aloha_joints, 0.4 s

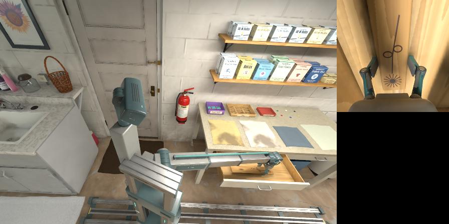R joints 58 82 244 244 1 -87 10, 544 -777 735, -3 8 -100, 93 38 0, 71. Torso joints 597. Base. Camera -410 -195 1982, 70 28 -66, 40 -91 4
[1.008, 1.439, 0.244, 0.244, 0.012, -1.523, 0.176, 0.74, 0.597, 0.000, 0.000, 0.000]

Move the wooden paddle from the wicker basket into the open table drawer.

[1.008, 1.429, 0.245, 0.245, 0.013, -1.518, 0.175, 0.64, 0.597, 0.000, 0.000, 0.000]
